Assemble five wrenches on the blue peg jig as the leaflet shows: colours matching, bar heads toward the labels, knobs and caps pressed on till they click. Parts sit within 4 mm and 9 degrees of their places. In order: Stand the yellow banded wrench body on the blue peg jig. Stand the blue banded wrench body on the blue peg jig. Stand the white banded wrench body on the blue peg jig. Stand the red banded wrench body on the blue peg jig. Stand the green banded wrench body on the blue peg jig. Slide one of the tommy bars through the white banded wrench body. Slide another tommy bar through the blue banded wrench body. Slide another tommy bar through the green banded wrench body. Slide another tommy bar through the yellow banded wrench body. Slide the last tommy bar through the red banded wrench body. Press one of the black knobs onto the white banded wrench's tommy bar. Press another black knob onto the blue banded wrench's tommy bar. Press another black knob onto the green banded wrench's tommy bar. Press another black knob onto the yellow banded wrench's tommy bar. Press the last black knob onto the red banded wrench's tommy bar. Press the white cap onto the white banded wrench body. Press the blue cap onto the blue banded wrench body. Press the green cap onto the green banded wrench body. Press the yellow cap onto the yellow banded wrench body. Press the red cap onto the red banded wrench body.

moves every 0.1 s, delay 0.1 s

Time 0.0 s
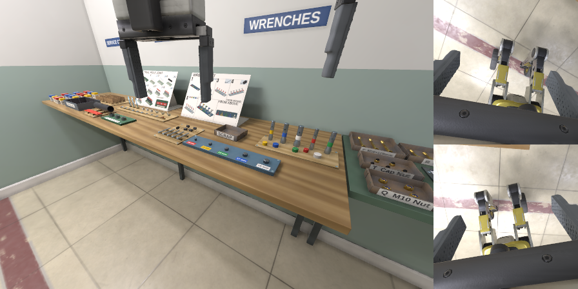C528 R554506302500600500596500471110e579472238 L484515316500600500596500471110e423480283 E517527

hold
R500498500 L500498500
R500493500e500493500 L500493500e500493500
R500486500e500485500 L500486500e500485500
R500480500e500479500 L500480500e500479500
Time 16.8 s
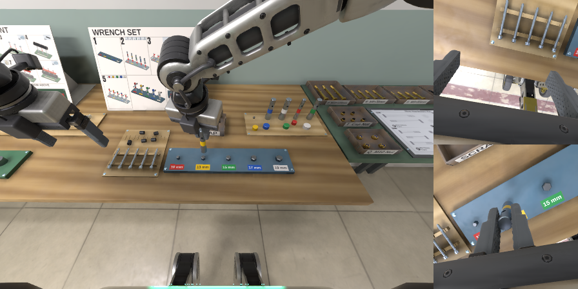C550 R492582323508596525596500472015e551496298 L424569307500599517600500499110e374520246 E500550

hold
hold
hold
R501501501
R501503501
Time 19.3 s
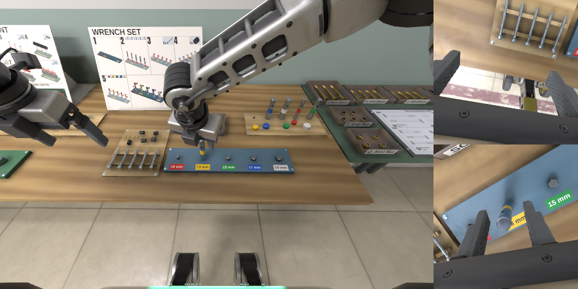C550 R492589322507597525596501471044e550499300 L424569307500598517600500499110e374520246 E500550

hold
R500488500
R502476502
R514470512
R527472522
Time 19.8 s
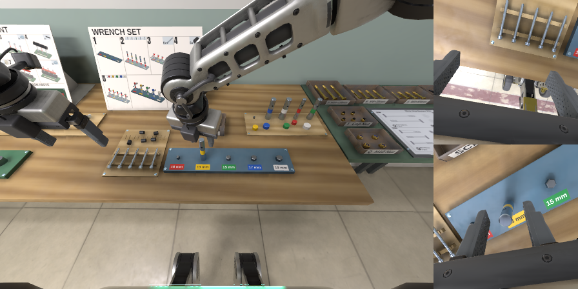C550 R492584323507597525596501471044e552497299 L424569307500598517600500499110e374520246 E500550

R540482533
R547493539
R551500542
R552501543e532508498
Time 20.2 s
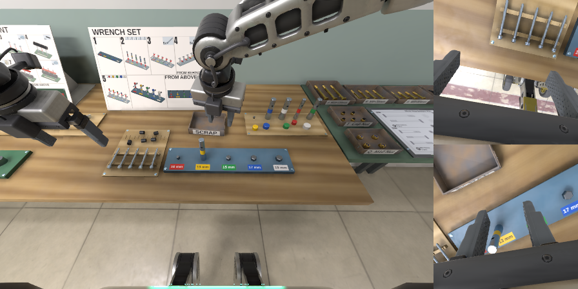C550 R510576337506597525596501471044e571497298 L424569307500598517600500499110e374520246 E500550

R551500543
R551500542
R551502542500499499500
R551504542
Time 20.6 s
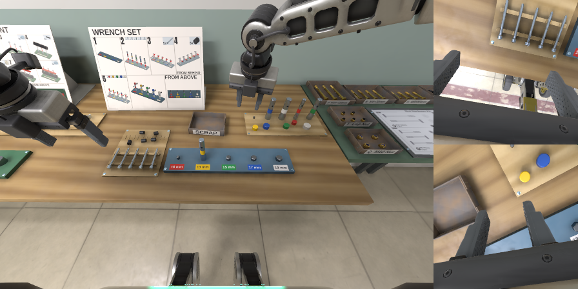C550 R532577355507597525596501471044e582502297 L424569307500598517600500499110e374520246 E500550

R547506539
R542507534
R531506525
R520504517
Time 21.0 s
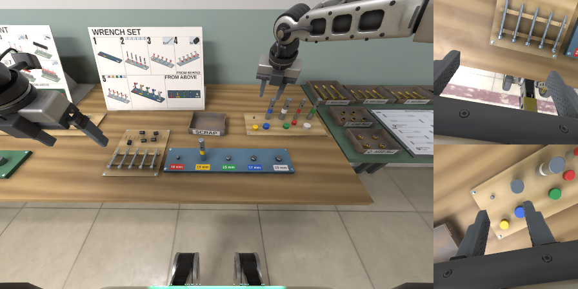C550 R551579371507597524596500472044e585510298 L424569307500598517600500499110e374520246 E500550

R509502509
hold
hold
hold
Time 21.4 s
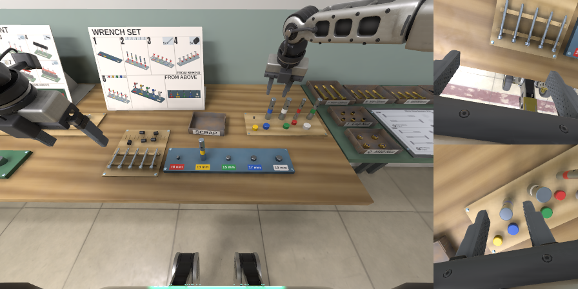C550 R555580374507597525596500472044e585511299 L424569307500598517600500499110e374520246 E500550

R499506500
R499514499
R499520499
R499521499
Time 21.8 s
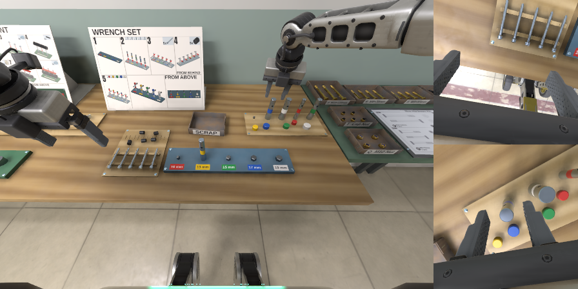C550 R555585374507597525596500472044e585513299 L424569307500598517600500499110e374520246 E500550

R499519499500501500500
R500513500e498503501
R500507500e498501501
Re500499499
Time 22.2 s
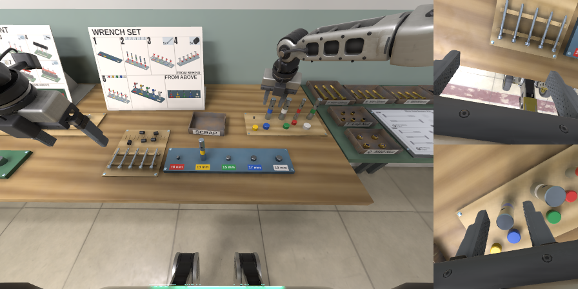C550 R555591374507597525596500471044e584516300 L424569307500598517600500499110e374520246 E500550

hold
hold
R500500500500500500460
R500500500500500500460
R500500500500500500474
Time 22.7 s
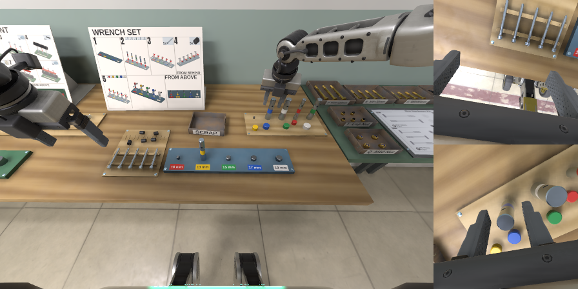C550 R554591374507597525596500471018e584516300 L424569307500598517600500499110e374520246 E500550

hold
hold
hold
R500489500
R499477498
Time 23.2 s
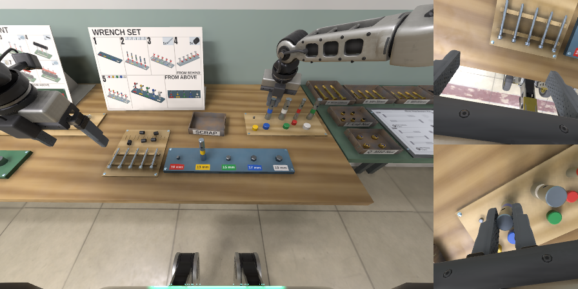C550 R555591374507597525596500471018e584516300 L424569307500599517600500499110e374520246 E500550

R494468487
R488469473
R482480459
R478492449e513477484
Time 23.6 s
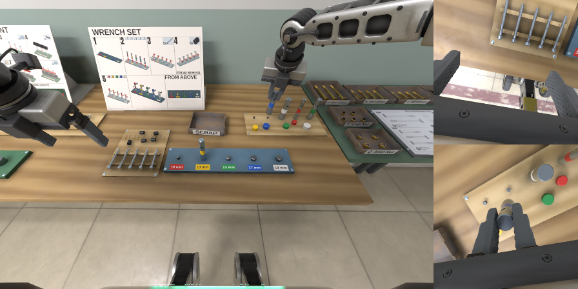C550 R550578364507596525596500471018e589506295 L424569307500599517600500499110e374520246 E500550

R476499444e510479485
R476500443e506481488
R476500443e503483490
R476501445e497485493
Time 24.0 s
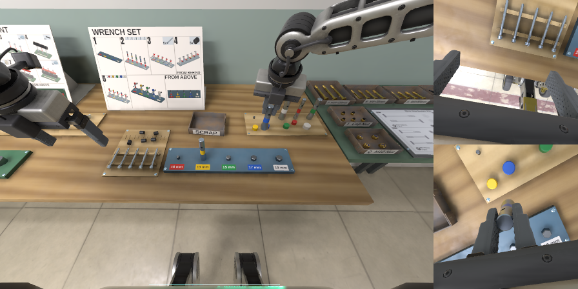C550 R540578340507596525596500471018e592497290 L424569307500598517600500499110e374520246 E500550

R478503450
R481507457
R488512473
R494515488
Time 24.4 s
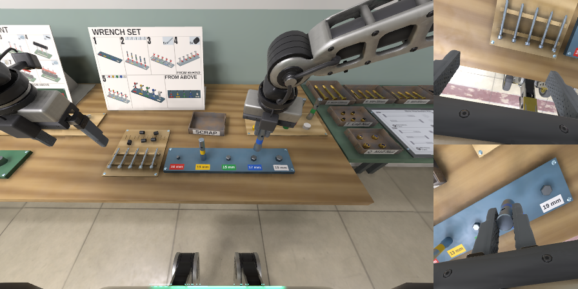C550 R532581322507596525596500471018e589494289 L424569307500599517600500499110e374520246 E500550

R499510497
hold
hold
hold
R500500501
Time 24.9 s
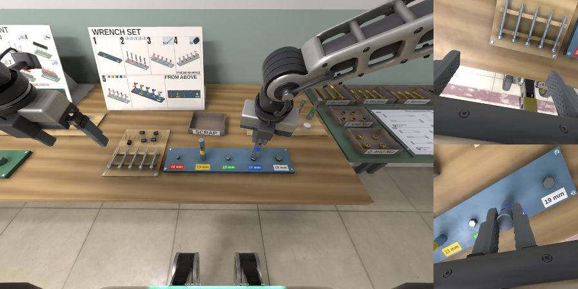C550 R532583322507597525596500471018e589495290 L424569307500598517600500499110e374520246 E500550

R500502500
R500504500
R499505500
R499506500
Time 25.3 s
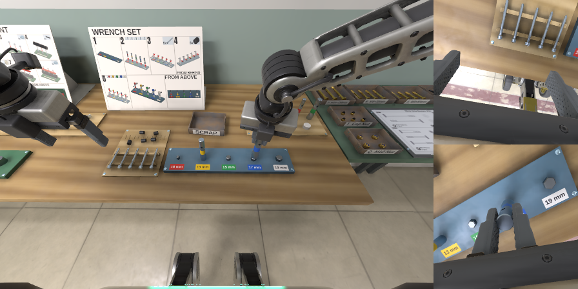C550 R532585322507597525596500471018e589496291 L424569307500598517600500499110e374520246 E500550

R500506499
R501505499
R500505500
R500505500
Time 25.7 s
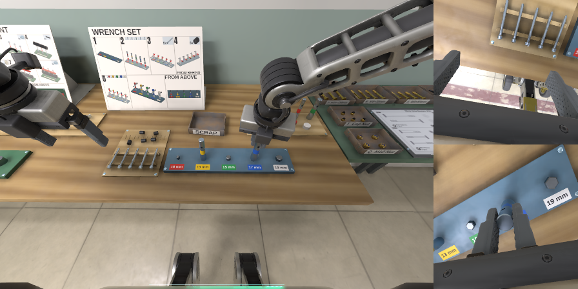C550 R532588322507597525596500471018e588497292 L424569307500598517600500499110e374520246 E500550

R500504500e502506502
Re503505501
hold
hold
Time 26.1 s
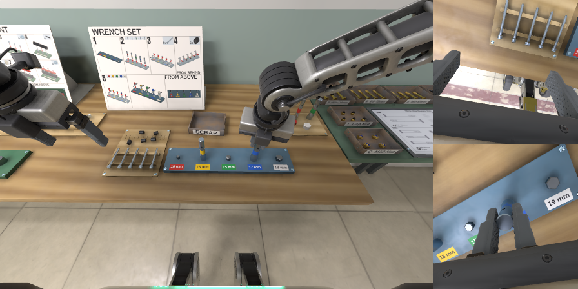C550 R532589322507597525596500471018e588499293 L424569307500599517600500499110e374520246 E500550

R500501500500500500526
hold
hold
hold
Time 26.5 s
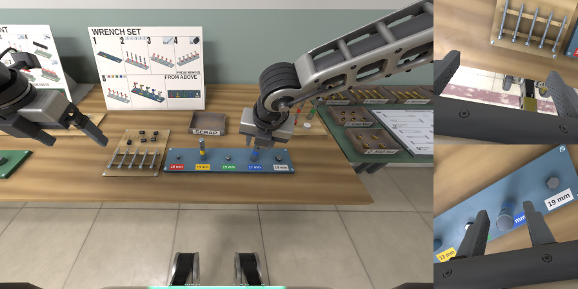C550 R532589322507597525596500471044e588499293 L424569307500598517600500499110e374520246 E500550

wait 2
R500488500
R502476502
R509469514
R519472527
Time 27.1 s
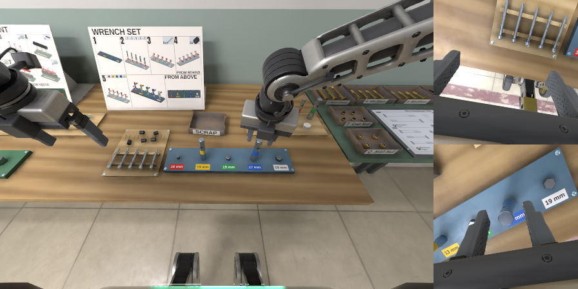C550 R534581324507597525596500471044e591496290 L424569307500598517600500499110e374520246 E500550

R528482540e516502491
R534494548e513508496
R536500552e510513501
R537501552e506515505
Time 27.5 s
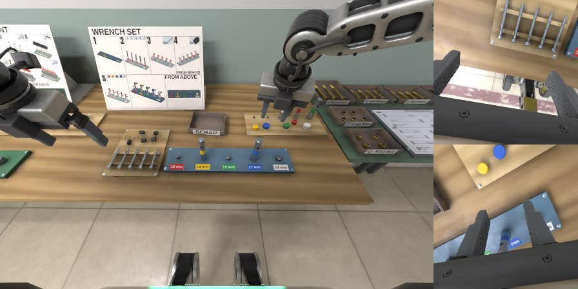C550 R545576340507597525596500471044e596497287 L424569307500598517600500499110e374520246 E500550

R537502552e501515507
R536504551e496517510
R533506548e493518512
R529507542e491519513
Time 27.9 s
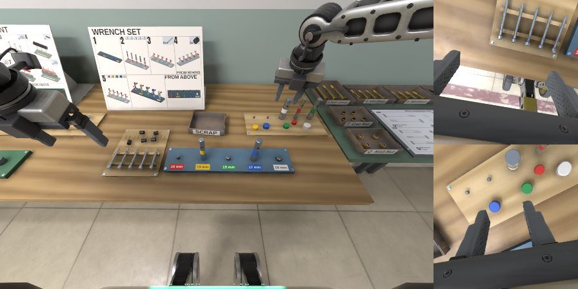C550 R562577364507597524596500471044e596506292 L424569307500598517600500499110e374520246 E500550

R521507531e490514511
R513506520
R505502510
R502501503
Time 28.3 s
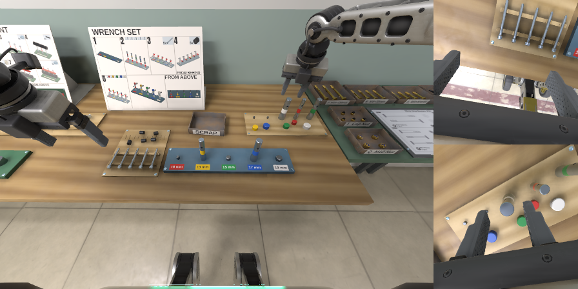C550 R569580374507597524596500471044e593511295 L424569307500598517600500499110e374520246 E500550

R500500501
hold
R499501500
R499507500
R500514500
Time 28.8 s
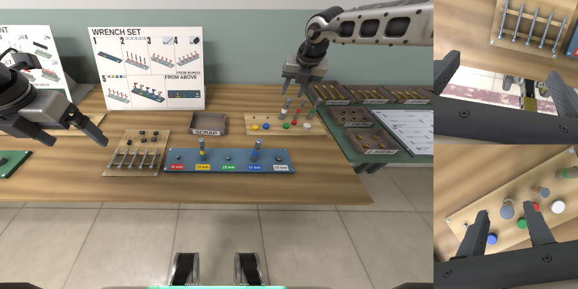C550 R569580374507597525596500471044e593511295 L424569307500598517600500499110e374520246 E500550

R501520500
R500521500
R500518500
R500513500
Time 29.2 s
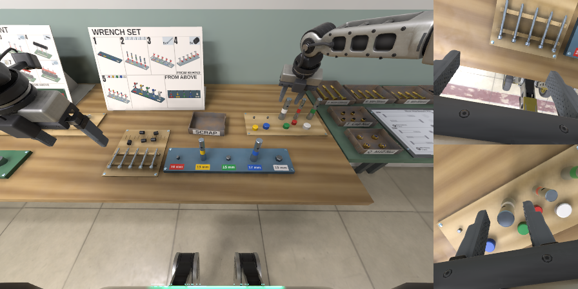C550 R569588374507597525596500471044e592515296 L424569307500598517600500499110e374520246 E500550

R500507500
R500503500500499500500
hold
hold
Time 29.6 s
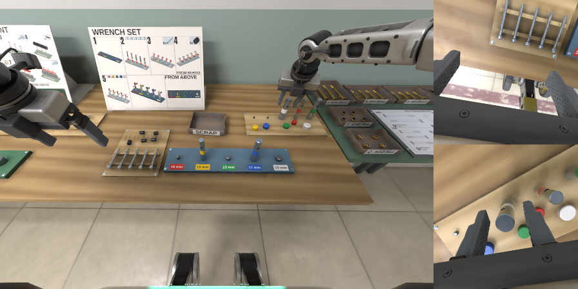C550 R569591374507597525596500472044e592517297 L424569307500598517600500499110e374520246 E500550

R500500500500500500460
R500500500500500500460
R500500500500500500468
hold
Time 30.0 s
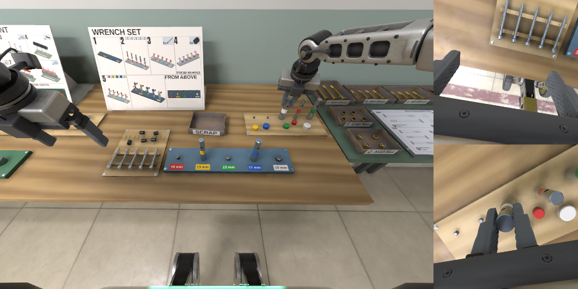C550 R569591374507597525596500472020e592517297 L424569307500598517600500499110e374520246 E500550

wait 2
R500489500
R499478497
R495469487
R491468474
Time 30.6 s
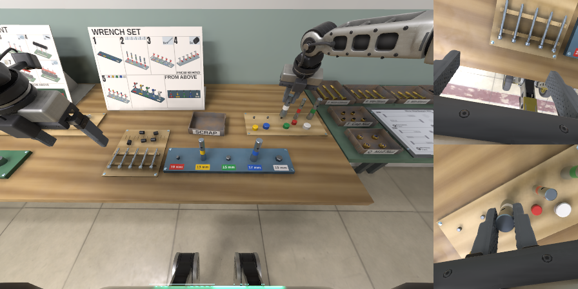C550 R568585373507597525596500472020e593515296 L424569307500599517600500499110e374520246 E500550

R487479459
R484492448e526489477
R483499443e524493478
R482499443
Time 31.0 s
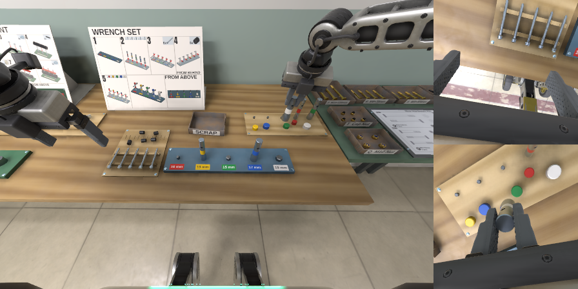C550 R562578352507596525596500472020e604506285 L424569307500599517600500499110e374520246 E500550

R481500443
R482501444
R484503450
R487507458e504496494
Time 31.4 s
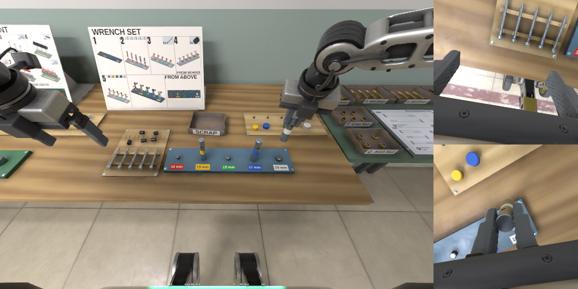C550 R554579329507596525596500472020e609504279 L424569307500599517600500499110e374520246 E500550

R491512474
R496514489e501507503
R499510497e501509503
R500503499500501500500
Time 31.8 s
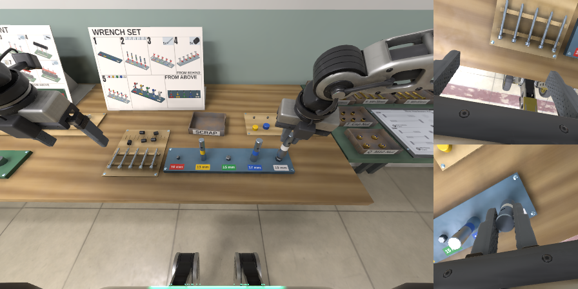C550 R552583322507597525596500472020e610505279 L424569307500599517600500499110e374520246 E500550

hold
hold
hold
R500502500
R500504500
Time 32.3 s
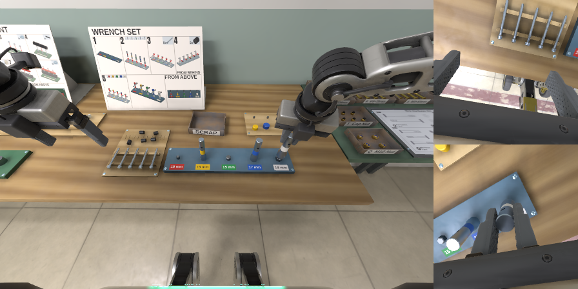C550 R552584321507597525596500471020e610506280 L424569307500598517600500499110e374520246 E500550

R500505500
R500505500
R500506500
R500506500
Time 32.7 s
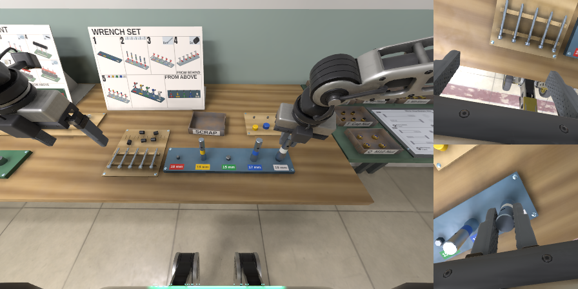C550 R552587322507597525596500471020e609507281 L424569307500598517600500499110e374520246 E500550

R500505500
R500505500
R500504500
hold
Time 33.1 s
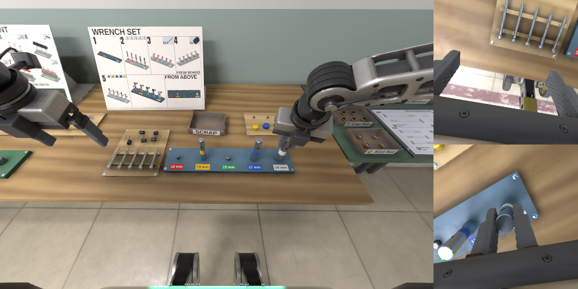C550 R552589322507597525596500471020e609508281 L424569307500598517600500499110e374520246 E500550

hold
R500501500500500500524
hold
hold
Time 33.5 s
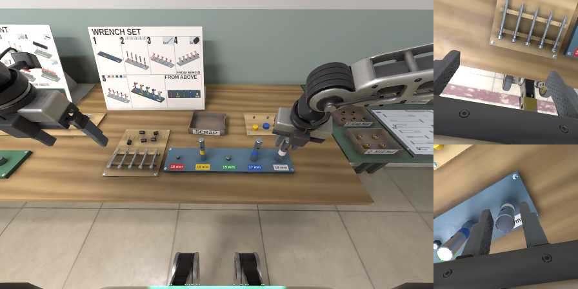C550 R552589322507597525596500471044e609508281 L424569307500598517600500499110e374520246 E500550

hold
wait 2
R500489499
R501477502
R507470512
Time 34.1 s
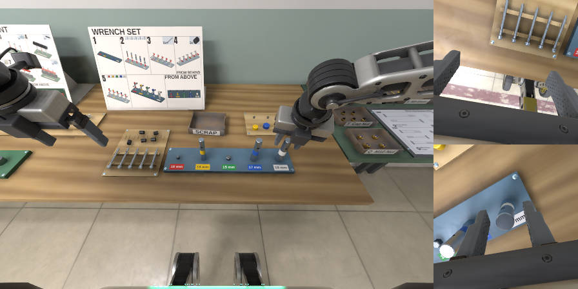C550 R552586321507597525596500471044e609507281 L424569307500599517600500499110e374520246 E500550

R515471526
R523481539e503497496
R528493549e499502503
R531500553e496506508
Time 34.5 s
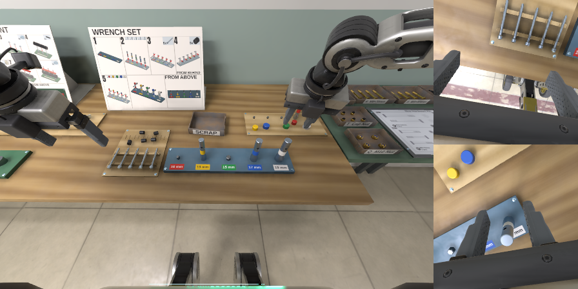C550 R561576337507597525596500471044e611506279 L424569307500598517600500499110e374520246 E500550

R532501553e493508511
R532501553e489509515
R531503552e486511518
R528506548e483512520
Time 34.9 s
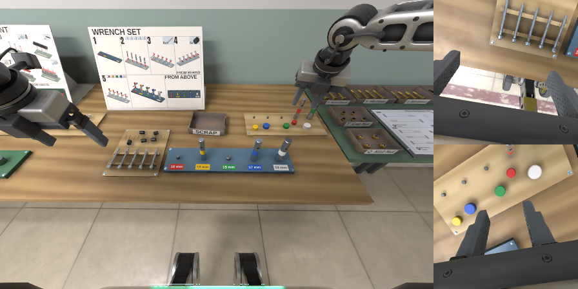C550 R573576357507597524596500471044e608508283 L424569307500598517600500499110e374520246 E500550

R524507542
R518506531
R511505520
R505503510
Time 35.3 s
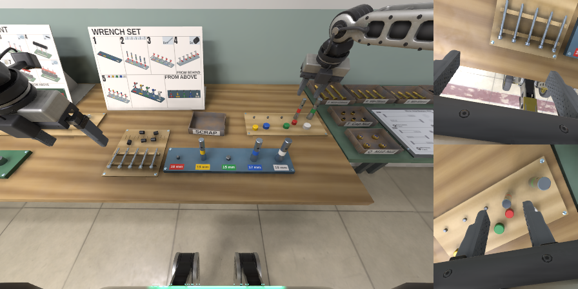C550 R582579373507597524596500471044e600514291 L424569307500598517600500499110e374520246 E500550

hold
hold
R500501500
R500502500
R500507500
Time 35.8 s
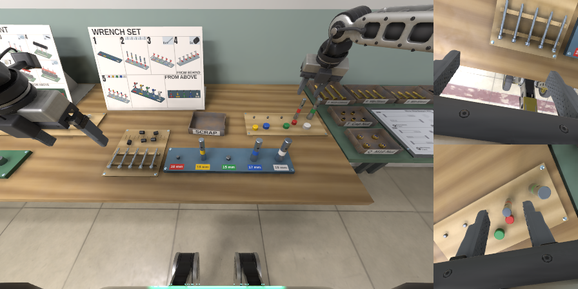C550 R583580374507597525596500471044e600515292 L424569307500598517600500499110e374520246 E500550

R500514500
R500520500
R499521500
R499518500
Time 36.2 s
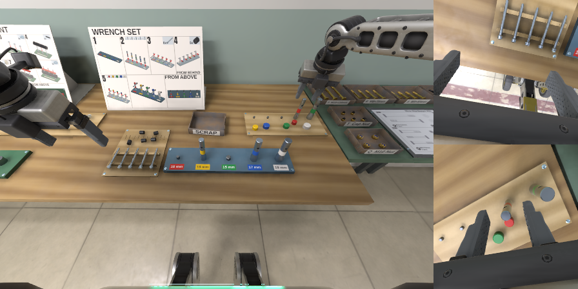C550 R583585374507597525596500471044e599517292 L424569307500598517600500499110e374520246 E500550

R500513500
R500507500
hold
hold
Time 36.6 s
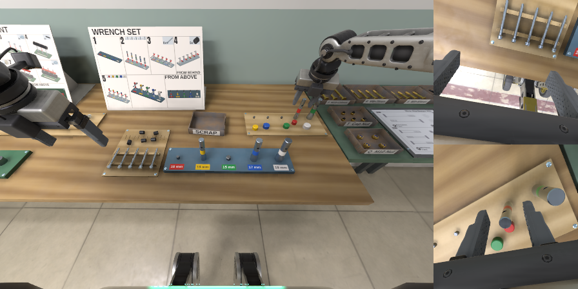C550 R583591374507597525596500471044e599520293 L424569307500598517600500499110e374520246 E500550

R500500500500499500460
R500500500500499500460
R500500500500500500471
hold
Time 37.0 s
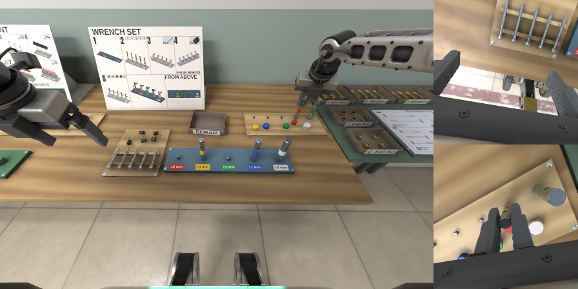C550 R583591374507597525596500472013e599520293 L424569307500598517600500499110e374520246 E500550

hold
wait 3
R500488500
R497476499
R485469494
